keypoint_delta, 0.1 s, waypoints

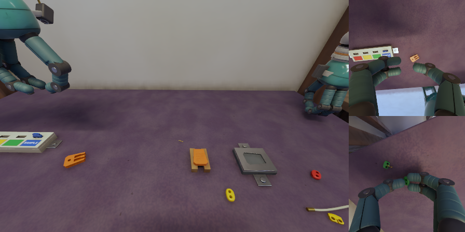R 415 227 339, -1 100 0, -30 0 -95, 4, tips 0 -12 129, 12 9 130, -12 8 130. L -235 107 222, 1 100 -1, 98 -1 -17, 22, tips 0 20 129, 12 -19 130, -12 -19 130. Base. Head 0 36. Camera 240, 0 59 81, 100 0 0

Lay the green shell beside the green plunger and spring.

R516504496499500496501500504t500503498i500498499m500498499 L501500500494500501503500499t500500499i500500501m500499500 B499500500 E500499
